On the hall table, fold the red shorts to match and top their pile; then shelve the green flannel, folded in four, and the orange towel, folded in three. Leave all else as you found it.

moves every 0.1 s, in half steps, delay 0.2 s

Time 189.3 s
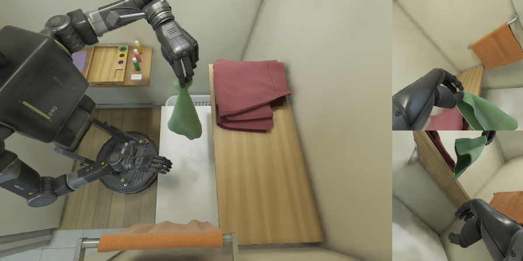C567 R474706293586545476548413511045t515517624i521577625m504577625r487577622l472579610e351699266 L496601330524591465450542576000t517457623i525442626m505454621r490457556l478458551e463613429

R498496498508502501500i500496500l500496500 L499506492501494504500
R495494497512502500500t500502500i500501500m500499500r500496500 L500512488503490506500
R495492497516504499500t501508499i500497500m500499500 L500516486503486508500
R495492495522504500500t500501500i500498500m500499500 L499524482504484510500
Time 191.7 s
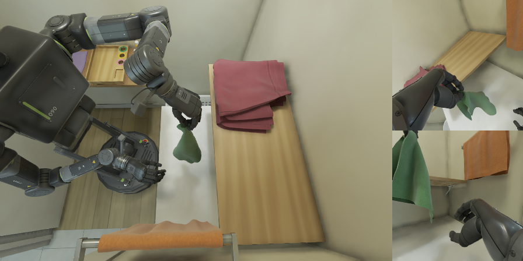C567 R469699290585553509543444429036t515521624i521572625m504572625r487573622l472575610e345701275 L498632311497600490402500522000t515457623i525443625m505454621r490457556l478458551e470610397

R493492495526506499500e501500494 L503528483506480511500t503480491
R493492495526504499500e506498479 L503530481504480511500
R493492495527504501500e505498483 L503530481504478511500
R493492495527504501500 L503528481504478511500
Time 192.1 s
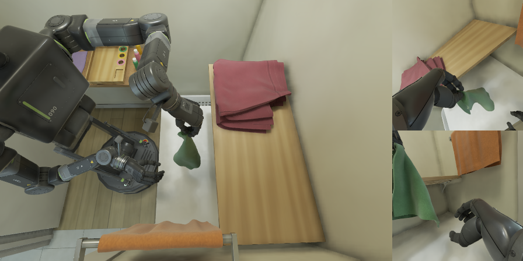C567 R468698289585550515539458418036t515521624i521572625m504572625r487573622l472575610e344701277 L499638308490599493401491508000t515456623i525443625m505454621r490457556l478458551e470611389

R493492497524506500500 L501528482506480511500e494492465
R493492497524506500500 L501528482506480511500e492484465
R493492497526506499500 L501526484504480511500
R493492497524504500500 L502524486504482511500
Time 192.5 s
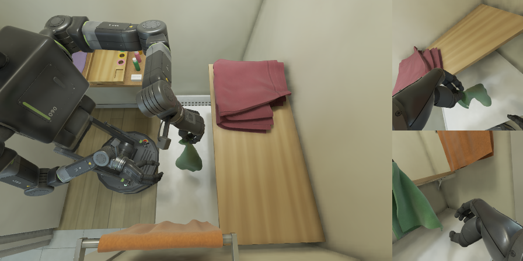C567 R467697288586547521536474411036t515521624i521572625m504572625r487573622l472575610e344701275 L499645304483598494402482493000t515456623i525443625m505454621r490457556l478458551e470612382

R496494499520504501500 L500522488504486510500
R496496499514502500500e501496492 L500516490503488506500
R496496499510502500500 L501510494501490504500
Re504496485 L500504498
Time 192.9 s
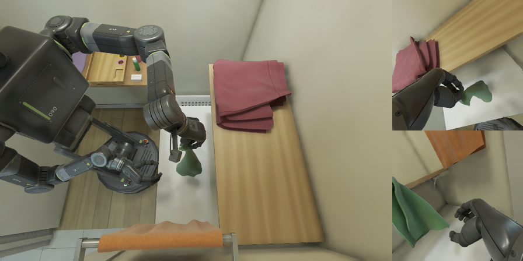C567 R466696288587543526534489406036t515521624i521572625m504572625r487573622l472575610e343701277 L499650300476597494405475480000t515456623i526443625m505454621r490457556l478458551e468612373

hold
hold
hold
hold
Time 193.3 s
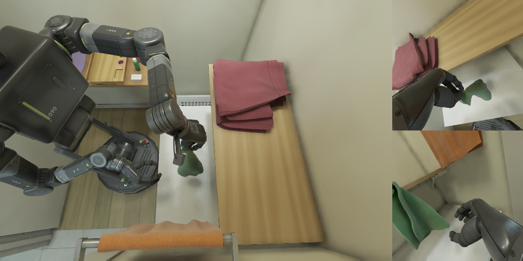C567 R465695287587542527533491406036t515521624i521572625m504572625r487573622l472575610e344701275 L500651300475597494406474477000t515456623i526443625m505454621r490457556l478458551e468613373

hold
R498498502 L499496504
L497496505
hold
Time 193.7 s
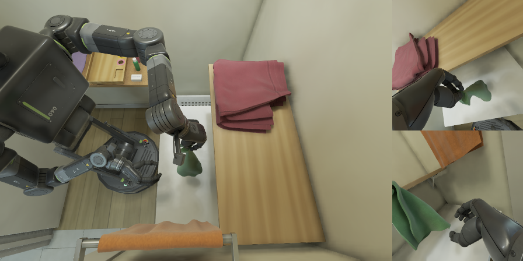C567 R465695288587542527533491406036t515521624i521572625m504572625r487573622l472575610e344701275 L500651300475597494406475478000t515456623i526443625m505454621r490457556l478458551e468613373

hold
L500498502500500502500
hold
hold
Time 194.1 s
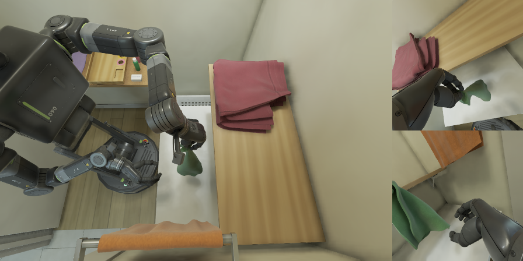C567 R465695288587542527533491406036t515521624i521572625m504572625r487573622l472575610e344701276 L499651300475597494406475478000t515456623i526443625m505454621r490457556l478458551e468613373

hold
hold
hold
hold
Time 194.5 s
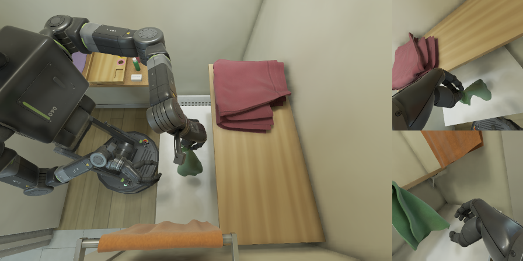C567 R465695288587542527533491406036t515521624i521572625m504572625r487573622l472575610e344701276 L500651300474596494406474478000t515456623i526443625m505454621r490457556l478458551e468613373

hold
hold
hold
hold
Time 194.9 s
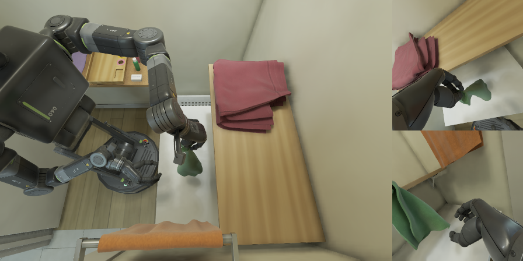C567 R465695288587542527533491406036t515521624i521572625m504572625r487573622l472575610e344701276 L500651300474597494406474478000t515456623i526443625m505454621r490457556l478458551e468613373

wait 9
R498496502i500501500m500499500r500499500
R503494504502502500500r500497500l500496500e508502499 L498496500500498500500
R507490507502504500500t501509499i500496500m500497500e518502499
R514484510502508500500t500501500i500499500m500498500l500499500e532504497 L497498496500494500500
R518480513500510500500t501505500i500498500m500498500l500499500e544502496 L499498494500492500500
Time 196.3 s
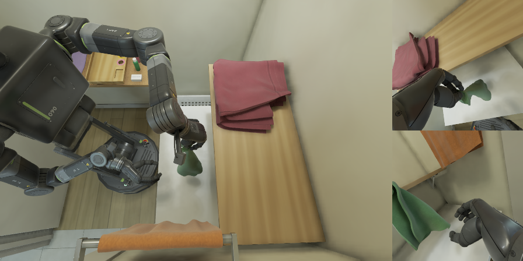C567 R466695288587542526532492406036t515521624i521573625m504572625r487571622l472573610e344701276 L500651300474596494406474477000t515456623i526443625m505454621r490457556l478458551e468613373

R523476516500512500500t501516496i500491498m500494498e555502501 L499498494500490500500
R525472518502514500500t500502500i500499500m500499500e562502507 L499498494500490500500
R528470520502516500500t499495501m500501500e567500511 L499498492500490500500
R528468522502516500500i500504501m500503501e571496512 L499498492500488500500
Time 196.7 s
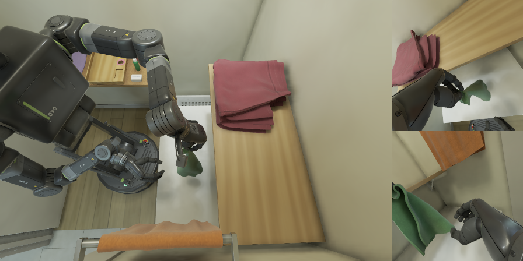C567 R471690290589542519524493403016t516535622i521565624m504566624r487570622l472572610e355701276 L500651298475596492408474471000t515456623i526443625m505454621r490457556l478458551e467612370

R530470519502516502500e573492512 L499496492500488500500
R528470520502514502500e571490510 L499498494500488500500
R525474518502514500500e564488507 L499498492500490500500
R521476515500512500500e551490513 L499498492500492500500
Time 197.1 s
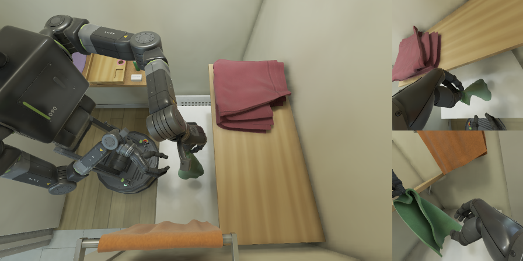C567 R477684294590542510513494401030t515525624i521569625m504569625r487570622l472572610e370700278 L500651297475596490411473463000t515455623i526443625m505454621r490457556l478458551e466612367

R516482511500508500500 L497498496500494500500
R510486508500506500500 L498498498500496500500
R505492505
R500496502 L498498500500498500500
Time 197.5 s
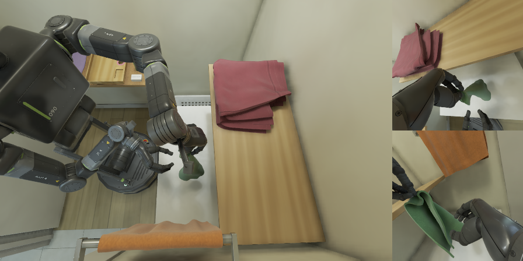C567 R481681296591542504507495400030t515524624i521569625m504569625r487570622l472572610e377699280 L500651295476596489413473459000t515455623i526443625m505454621r490457556l478458551e465612365

hold
hold
hold
hold
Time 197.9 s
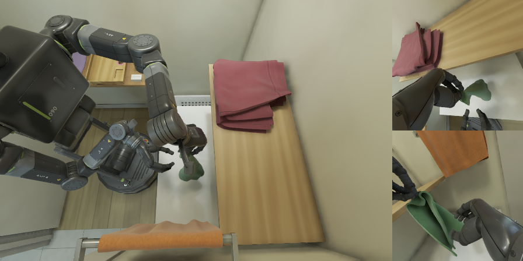C567 R481681296591542503506495400030t515524624i521569625m504569625r487570622l472572610e378699282 L500651295476596489413473458000t515455623i526443625m505454621r490457556l478458551e465612364

hold
hold
hold
hold
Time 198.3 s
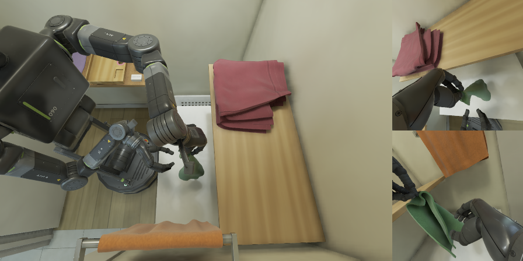C567 R481681296591542503506495400030t515524624i521569625m504569625r487570622l472572610e378699282 L500651295476596489413473459000t515455623i526443625m505454621r490457556l478458551e465612364

hold
hold
hold
hold
hold
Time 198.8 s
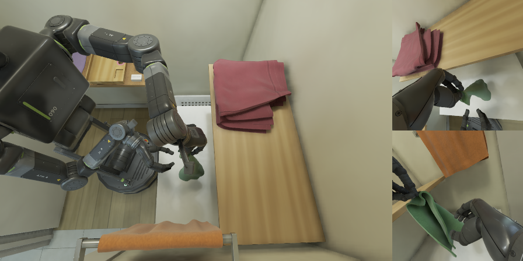C567 R481681296591542503506495400030t515524624i521569625m504569625r487570622l472572610e378699282 L500651295476596489413473459000t515455623i526443625m505454621r490457556l478458551e465612364

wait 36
R503498504
R507498507
R514500512
R517504513
R522508512500500502500
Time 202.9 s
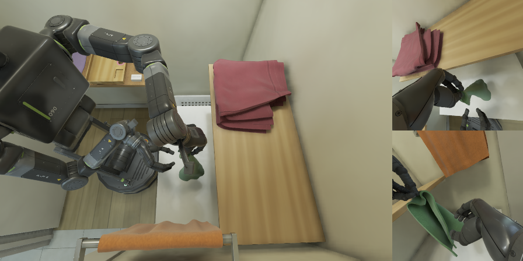C567 R482681297591542503506495400030t515524624i521569625m504569625r487570622l472572610e379698283 L500651295476596489413473458000t515455623i526443626m505454621r490457556l478458551e465612364

R526510510
R527514505
R527518503
R521520502
